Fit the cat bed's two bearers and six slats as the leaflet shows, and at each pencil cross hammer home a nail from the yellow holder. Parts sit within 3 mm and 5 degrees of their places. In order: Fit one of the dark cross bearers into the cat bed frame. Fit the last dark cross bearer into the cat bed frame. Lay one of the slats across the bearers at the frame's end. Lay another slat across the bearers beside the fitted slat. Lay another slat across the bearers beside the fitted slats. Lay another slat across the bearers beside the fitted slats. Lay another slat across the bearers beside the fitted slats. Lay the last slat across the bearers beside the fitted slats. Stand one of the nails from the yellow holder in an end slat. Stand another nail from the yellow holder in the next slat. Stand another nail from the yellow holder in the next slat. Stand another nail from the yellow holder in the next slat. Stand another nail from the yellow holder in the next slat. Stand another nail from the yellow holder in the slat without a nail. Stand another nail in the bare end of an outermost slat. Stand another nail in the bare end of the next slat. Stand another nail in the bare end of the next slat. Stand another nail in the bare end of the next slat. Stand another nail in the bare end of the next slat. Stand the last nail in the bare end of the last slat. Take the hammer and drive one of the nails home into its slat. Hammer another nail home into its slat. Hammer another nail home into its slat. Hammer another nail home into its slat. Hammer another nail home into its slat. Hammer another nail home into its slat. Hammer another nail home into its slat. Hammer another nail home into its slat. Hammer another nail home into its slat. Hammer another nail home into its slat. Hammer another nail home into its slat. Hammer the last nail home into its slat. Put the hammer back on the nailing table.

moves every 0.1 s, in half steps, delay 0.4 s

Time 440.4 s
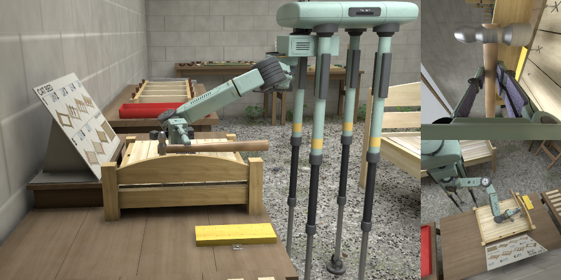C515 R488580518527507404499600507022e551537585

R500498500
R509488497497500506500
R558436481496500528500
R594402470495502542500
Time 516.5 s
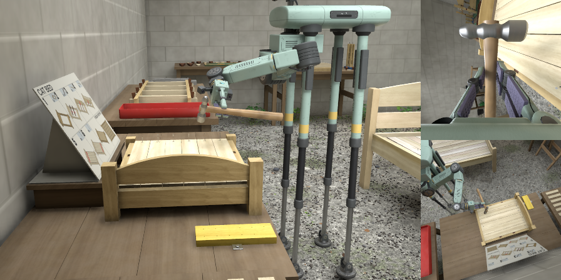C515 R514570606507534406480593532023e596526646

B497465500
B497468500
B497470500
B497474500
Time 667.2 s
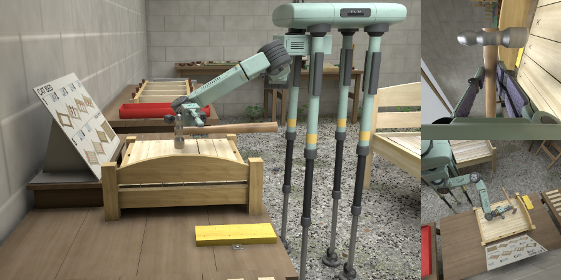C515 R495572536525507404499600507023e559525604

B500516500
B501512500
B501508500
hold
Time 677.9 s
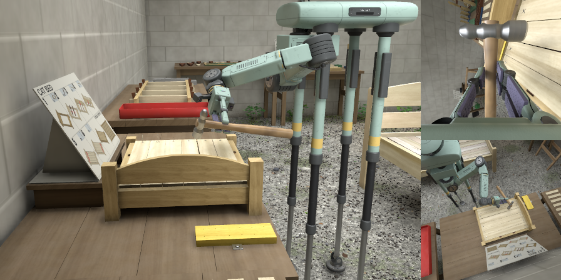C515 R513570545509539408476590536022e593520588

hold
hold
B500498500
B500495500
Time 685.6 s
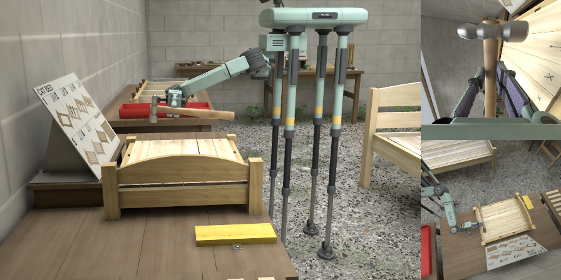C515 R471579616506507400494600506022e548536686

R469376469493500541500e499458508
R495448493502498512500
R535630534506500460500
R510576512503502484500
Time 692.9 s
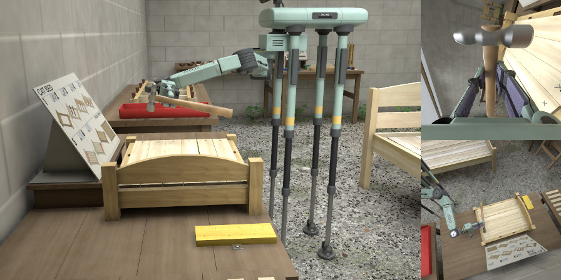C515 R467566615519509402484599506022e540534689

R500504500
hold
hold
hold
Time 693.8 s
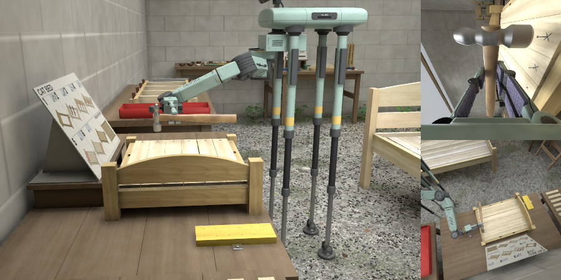C515 R470580618520507402499600507022e540539688

R535498510498486500500
R519498505
R508498501500496500500
hold
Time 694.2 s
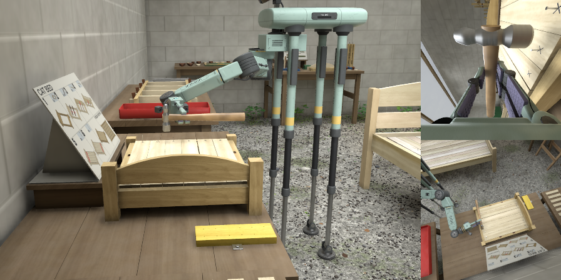C515 R479580620531507405499600507022e542539687

hold
R557436483496500528500
R598398469493500543500
R543480474498500514500
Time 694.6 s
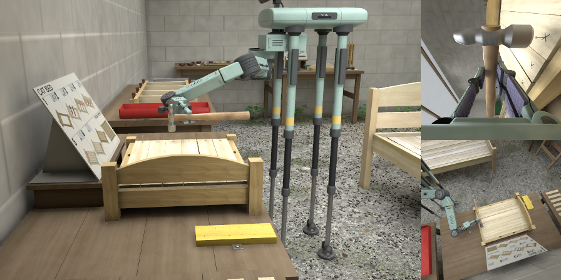C515 R482580621536507407499600507022e543539687

R431632499504498464500
R405648511503500458500
R505482505497502506500
R598354495503506545500
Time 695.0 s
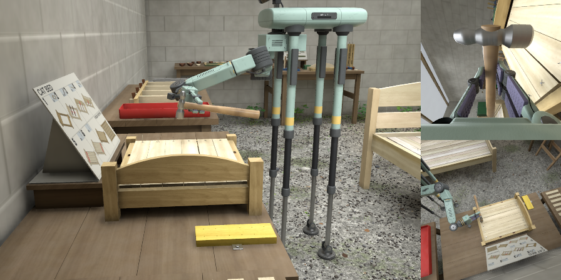C515 R495568617534511407481598505022e556532685

R554420494501502520500
R446586506506502473500
R397662512508502453500
R485522504499500492500
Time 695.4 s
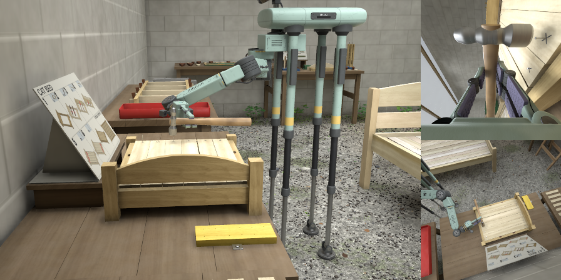C515 R488579618536507407490599504023e544542686

R586366495499504542500
R568396493501504531500
R467552505505502481500
R395668514508500449500
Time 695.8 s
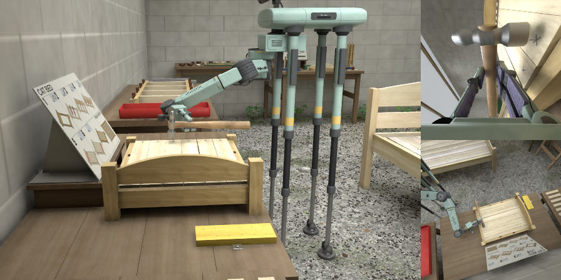C515 R482586618537503407500600503024e541544687

R463554506501500484500
R569386497498504538500
R584378493500504538500
R490516500503502492500
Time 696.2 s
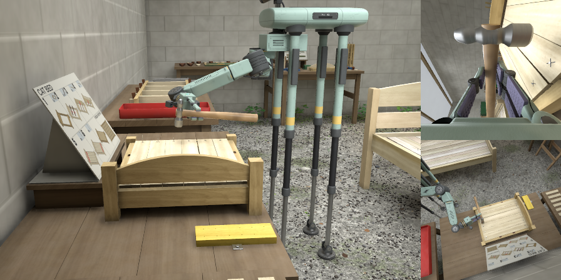C515 R487582618536509407495600507022e551537685

R399660510508502451500
R444586509502502474500
R555408499496500528500
R603348490499500542500e636392483
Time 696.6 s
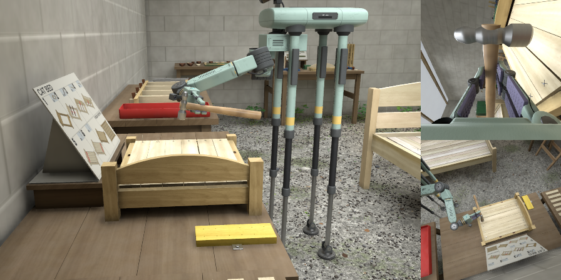C515 R494571617535510407482598504022e556533685

R519478497500498502500e510484500
R408646508503498456500e369596520
R419624511502500464500e392576515
R532440501495502517500
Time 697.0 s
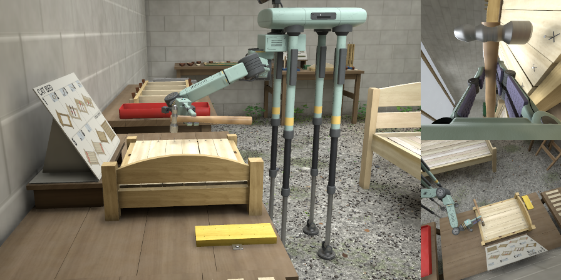C515 R490575617534510407486599505022e548539686

R602344494501504547500
R541438494499500516500
R426618508504500464500
R407646512503500456500
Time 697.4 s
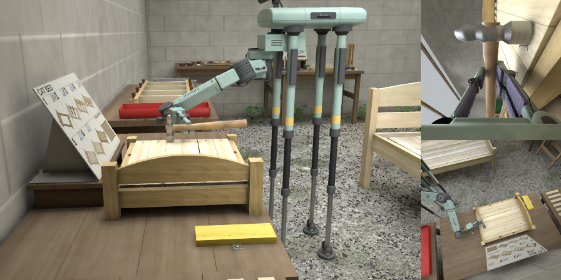C515 R482588618536505407499600505023e539545688

R505484505497502506500
R601346492499504546500
R560408491498500524500
R446586506502498472500
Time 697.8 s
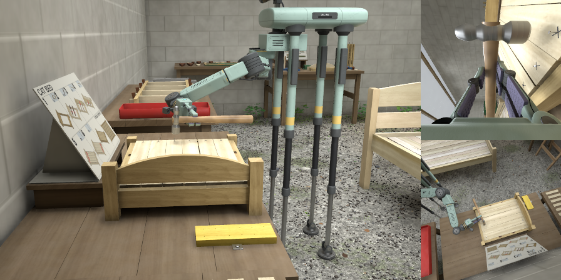C515 R483587618537507407499600507024e547539686

R397662514504498452500
R483522507497500493500
R590358494499504544500
R575388490499502530500
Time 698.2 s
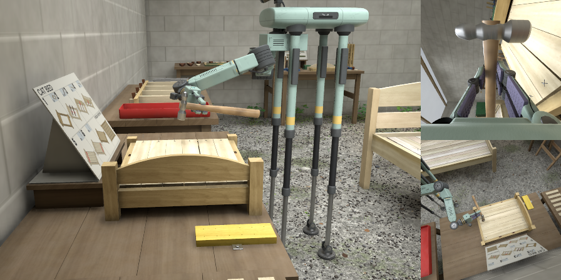C515 R493574617534512407485599507022e557532685

R469550501501500482500
R393670513504500450500
R462554508498500486500
R573378498496502538500
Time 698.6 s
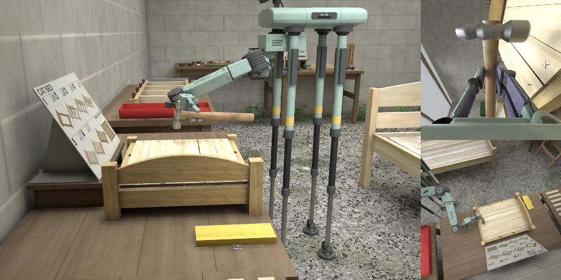C515 R493571617534511407482598505022e551536685

R590364492502504539500
R492514501501500494500
R399660510504498452500
R434600510501500470500
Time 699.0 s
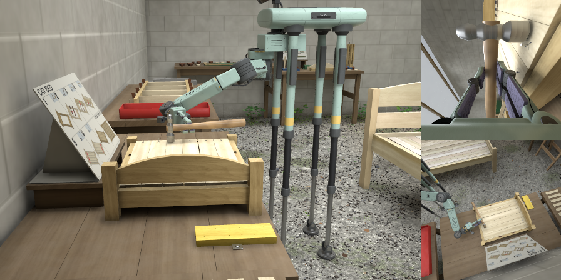C515 R484585618536507407495600505023e540545687

R540426500495502521500
R605336492501504547500
R531406507498500514500
R435528528501498470500
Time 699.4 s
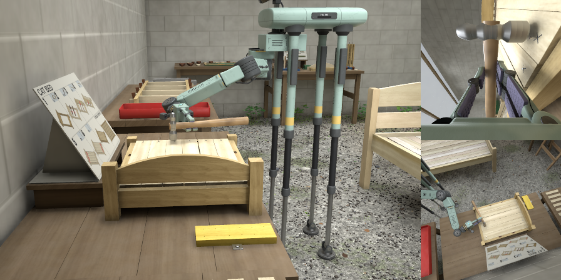C515 R482590618537505407502600506024e543542687

R412582529502498464500
R461554514
R502512500498502500500
R504504501
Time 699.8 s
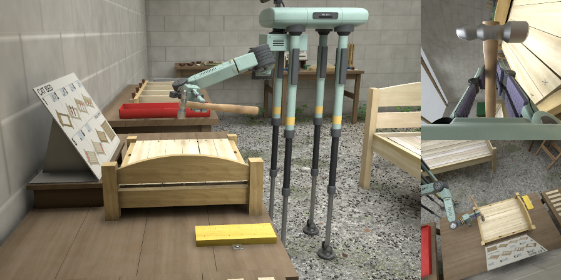C515 R491571619534511407487599507022e557531685

hold
hold
hold
hold
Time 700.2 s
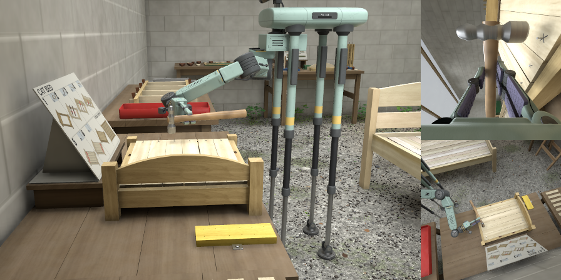C515 R483581621535507407499600507022e542539687

R545446487494516525500e585444489
R593392474488534549500e674400489
R571446477494532527500e633438493
R468614497503516470500e460558494
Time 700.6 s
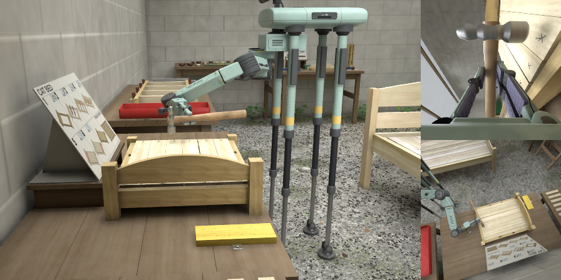C515 R483581621535507407499600507022e542539687

R424654508503504456500e396586494
R503482505496500510500e514486502
R569370497500502538500e603420504
R504500499503500494500
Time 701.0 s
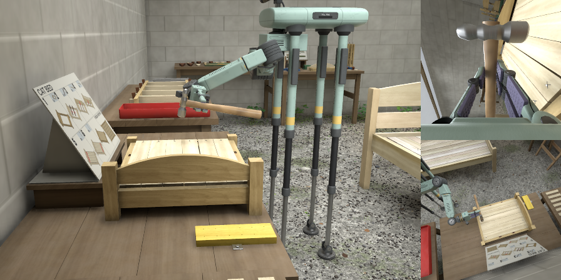C515 R494572618516509402483598506022e566526686

R430640509509502457500
R479528505501502494500
R566362494495502544500
R527460498501502508500
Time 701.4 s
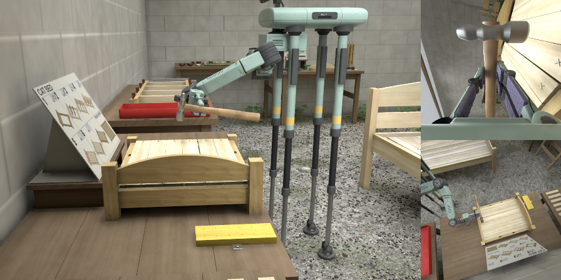C515 R495571618516507402482598504022e564528685

R438632508505500458500
R463566506501500484500
R556374495494500540500
R541430498501502516500
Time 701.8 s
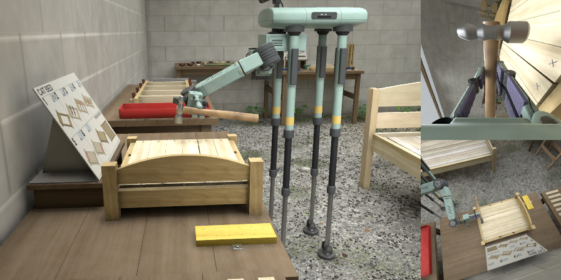C515 R495570618516508402481598505022e563529685

R446616508504500462500
R446604508502500472500
R545394497493500533500
R553404498502504525500
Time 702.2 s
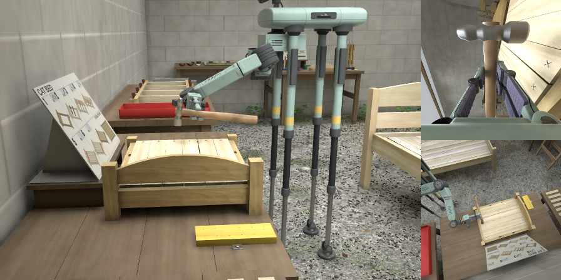C515 R494570618516507402481598504023e562530685

R463584506505500470500
R436624508504500464500
R522436500495500521500
R561382498499504534500
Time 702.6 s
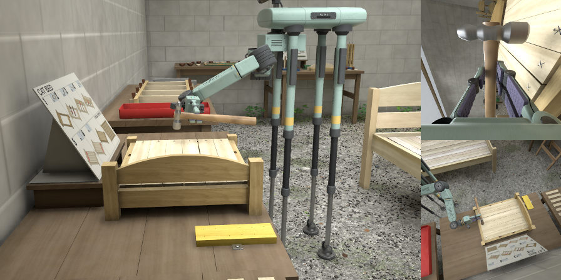C515 R494571618516507402482598504023e560531685

R483546503503502480500
R432636509509502459500
R506472501500500510500
R561376496496500536500
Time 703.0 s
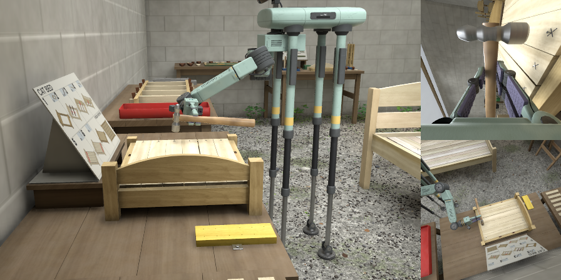C515 R492574618517506402483599503023e558532685

R498516500500500490500
R434636510506502460500
R493500503499502504500
R559370495494500538500
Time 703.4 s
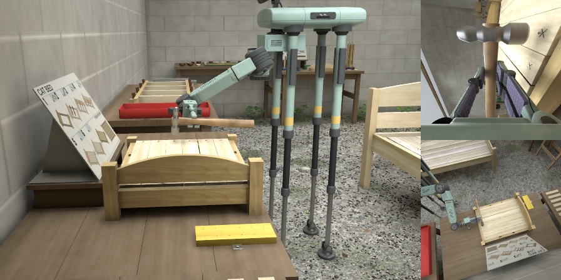C515 R491576618517507402486599505023e556533685

R508494499501500496500
R438632508504500460500
R485518504498500498500
R559368495494500540500
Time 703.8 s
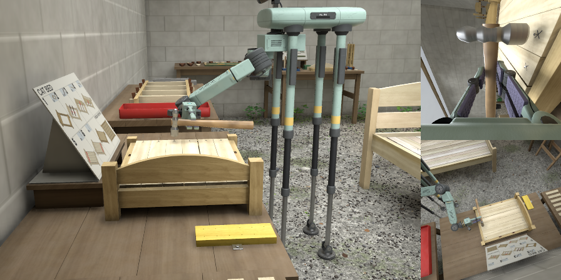C515 R490578618516507402487599505023e555534685

R516480499502502500500
R444624507504500462500
R481524503498500498500
R554374494494500540500
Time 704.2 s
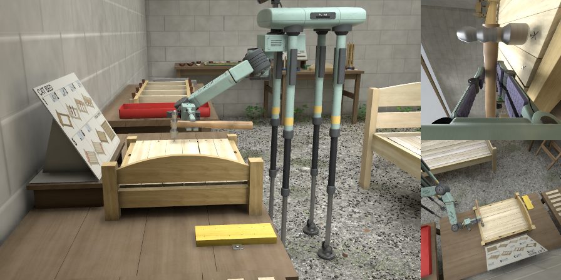C515 R489580618517507402489599505023e554535685

R516482501502502498500
R444624509504500460500
R481526503499500496500
R556370495494500540500
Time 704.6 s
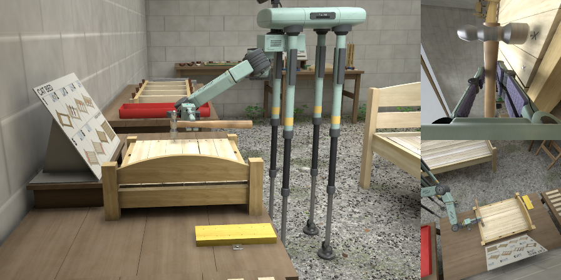C515 R489580618517507402489599505022e554535685

R518478501502502500500
R444626509504500462500
R479530503499500496500
R558350493493500541500
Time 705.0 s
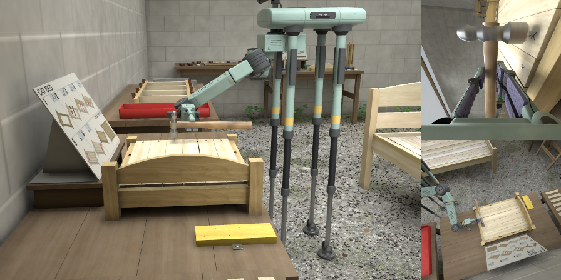C515 R489580618517507402489599505023e554535685

R530394503500502512500
R447538514503500468500
R427596515502500464500
R474550508
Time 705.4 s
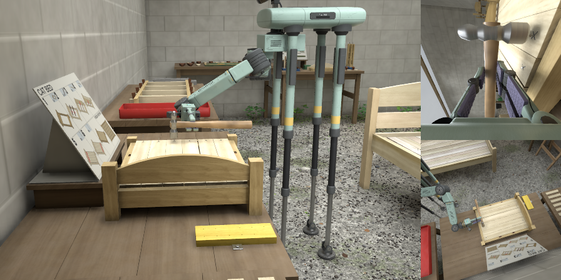C515 R489580618517507402489599505023e554535685

R508508503
hold
hold
R498498500
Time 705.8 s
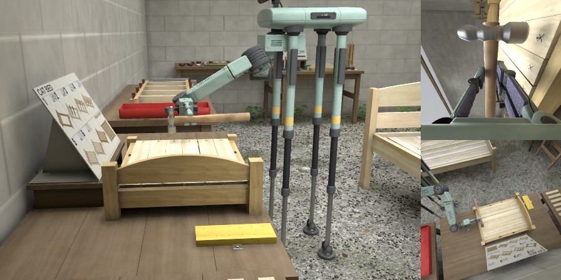C515 R484582620517507402500600507022e552531686

R500496500498500502500
hold
hold
R554436492496498528500
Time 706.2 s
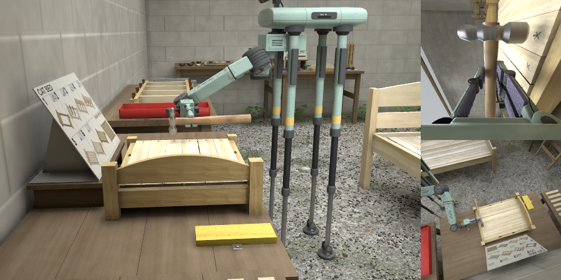C515 R485583620517508402499600508022e552532686

R589400486495496544500
R528498488499496508500
R420650504505498456500
R432608507501500470500
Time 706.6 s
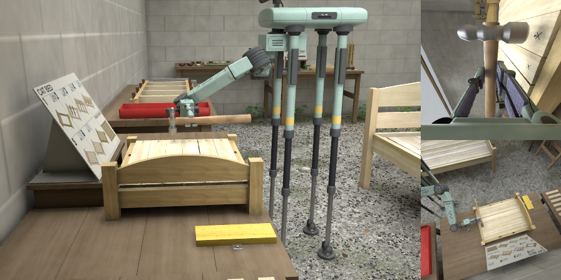C515 R485582620516507402498600507022e552532686

R549414500493502529500
R579384498503504535500
R481536503505502483500
R407650510509502455500
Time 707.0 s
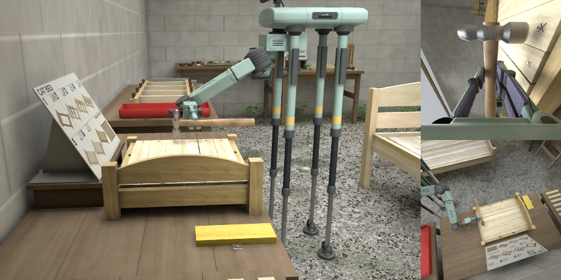C515 R485589618520506402500600506025e554534685

R481522503501502496500
R582360497495502542500
R537450498498500512500
R426630506507500459500
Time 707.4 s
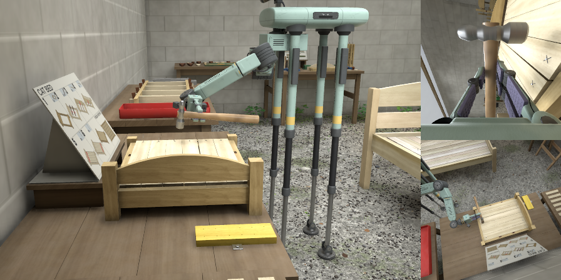C515 R488585618518508402495600507023e559530685

R438598506504502474500
R555396497495500532500
R571394497503504529500
R467562503504500476500
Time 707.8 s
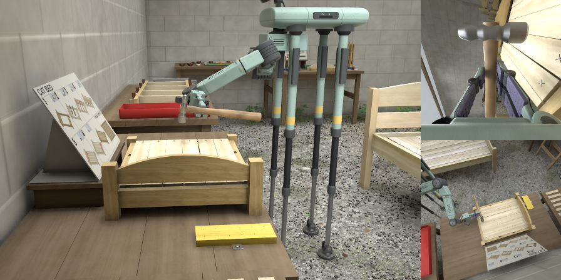C515 R492579618518508402489599506023e562527686

R416642509503500458500
R506478503496500510500
R581368499499504542500
R516480499502502500500
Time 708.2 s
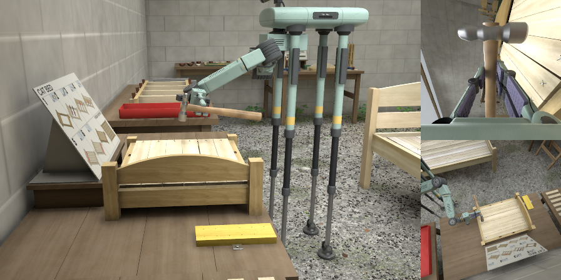C515 R495575618517509402485599506023e564526686

R420640507509502457500
R457568505505502483500
R570372495494500540500
R555418497503502521500
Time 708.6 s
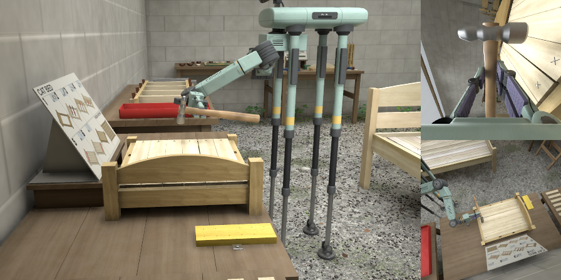C515 R495572618518506402482598503023e561528686

R448596506503500466500
R428624509502500464500
R530434501495500521500
R580374496500502536500
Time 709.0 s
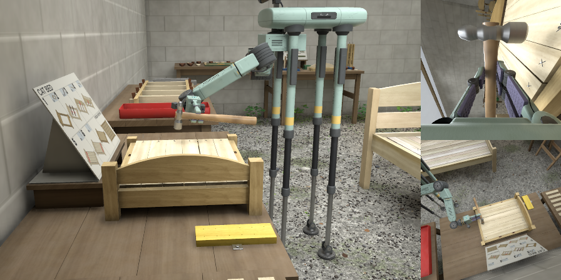C515 R495572618517508402482598504023e559529686

R492522501504502488500
R418648509509502455500
R483524503501502494500
R580348496493500543500
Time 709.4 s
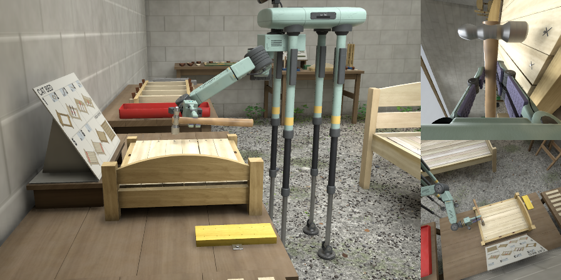C515 R492576618519506402485599504023e555532685

R544386501497500520500
R445524514504502472500
R419590513506502462500
R465558507
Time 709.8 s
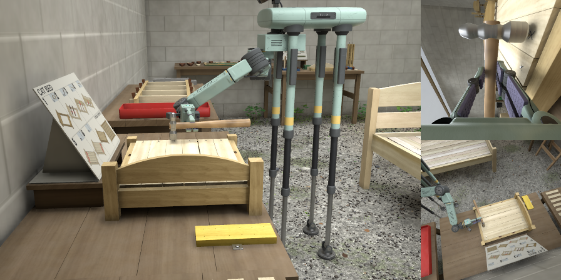C515 R489582618518507402490599506022e552534686

R502516502
hold
hold
hold
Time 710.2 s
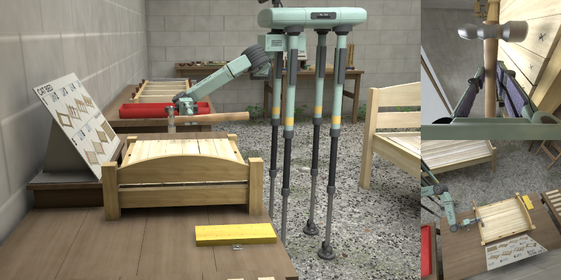C515 R484582620519507402500600507022e551530687

hold
hold
R553432488493506529500
R588394482490514547500
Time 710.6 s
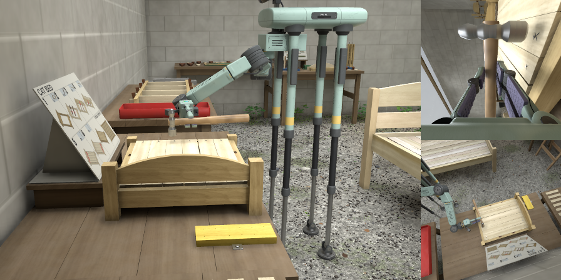C515 R484583620518508402499600508022e551532686

R532500489496510510500
R430656507505504454500
R442600509502500472500
R549394498494500536500
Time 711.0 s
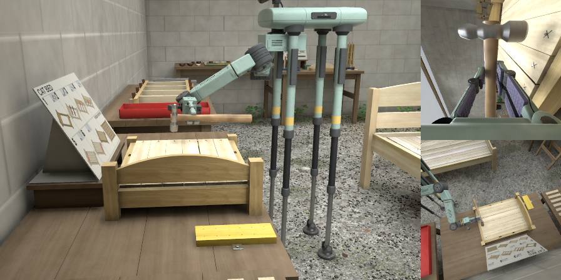C515 R490576619514507401487599505022e555529686

R565392496503504531500
R473558504501500478500
R421644510503500458500
R502484502497500508500
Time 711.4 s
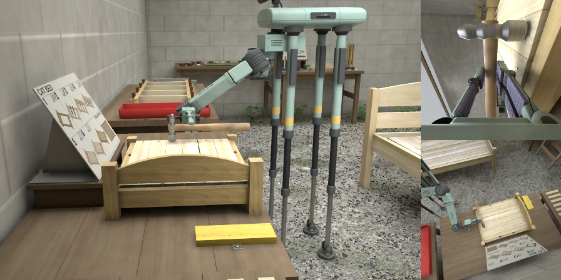C515 R486587619512506401494600505023e552535685

R576362496497502542500
R518474499500500502500
R423648510507502455500
R459566506503502482500
